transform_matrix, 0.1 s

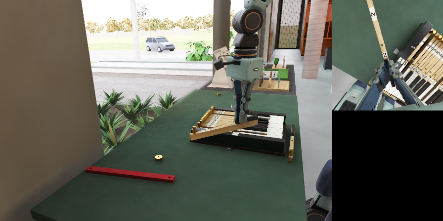R 358 114 127, 1 1 -100, 77 -64 1, 9. Base. Camera 243 867 405, 42 -85 -32, -90 -43 -5
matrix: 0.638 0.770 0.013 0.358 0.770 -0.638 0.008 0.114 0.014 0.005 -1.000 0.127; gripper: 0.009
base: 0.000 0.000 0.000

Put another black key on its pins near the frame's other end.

matrix: 0.873 0.487 0.011 0.352 0.487 -0.873 0.002 0.080 0.010 0.004 -1.000 0.127; gripper: 0.000
